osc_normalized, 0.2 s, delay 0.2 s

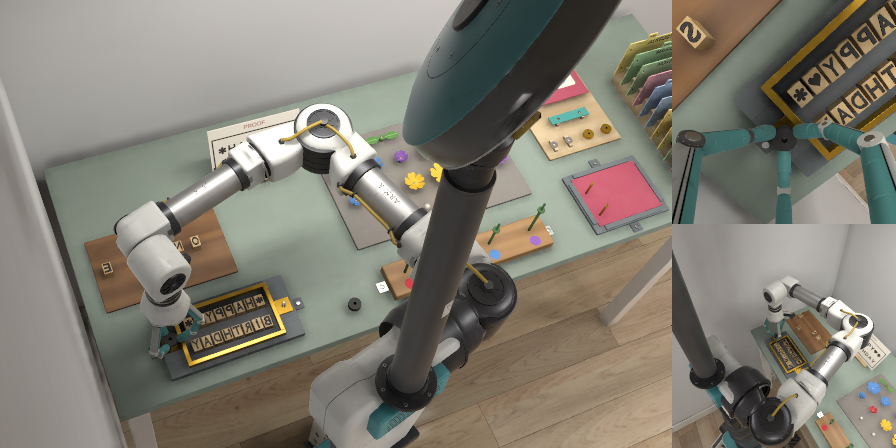R 392 171 40, 0 0 -100, -100 -7 0, 21, tips 0 -16 199, 15 8 199, -15 8 199. Base. Camera -190 447 1572, 34 -39 -86, -61 -79 11

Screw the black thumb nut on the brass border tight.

[-0.002, 0.005, -0.001, 0.003, -0.001, -0.656, 0.93, 0.000, 0.000, 0.000, 0.000, 0.000, 0.000, 0.000, 0.000, 0.000, 0.000, 0.000, 0.000]
